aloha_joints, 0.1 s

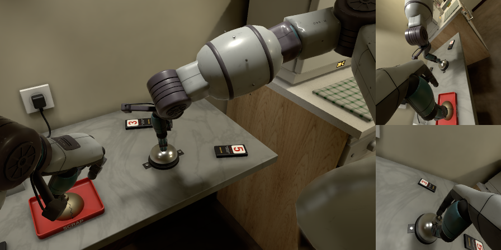R joints -20 130 50 115 68 -82 112, 742 -310 77, 0 -1 -100, 67 -74 0, 17, tips 22 32 153, 23 81 154, 9 56 78. L joints 106 38 -49 119 78 -79 -13, 671 7 187, 32 -1 -95, -15 99 -6, 38, tips 22 -18 153, 22 -99 155, 8 -54 93. Torso joints 288. Camera 244 200 640, 51 -64 -58, -77 -64 2
[1.850, 0.656, -0.860, 2.085, 1.366, -1.384, -0.232, 0.32, 0.022, -0.018, 0.153, 0.022, -0.099, 0.155, 0.008, -0.054, 0.093, -0.356, 2.263, 0.877, 2.015, 1.188, -1.436, 1.952, 0.14, 0.022, 0.032, 0.153, 0.023, 0.081, 0.154, 0.009, 0.056, 0.078, 0.288]

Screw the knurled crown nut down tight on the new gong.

[1.851, 0.655, -0.861, 2.085, 1.365, -1.385, -0.231, 0.32, 0.022, -0.018, 0.153, 0.022, -0.099, 0.155, 0.008, -0.054, 0.093, -0.317, 2.134, 0.849, 2.064, 1.099, -1.156, 1.525, 0.14, 0.022, 0.032, 0.153, 0.023, 0.083, 0.154, 0.009, 0.055, 0.085, 0.288]
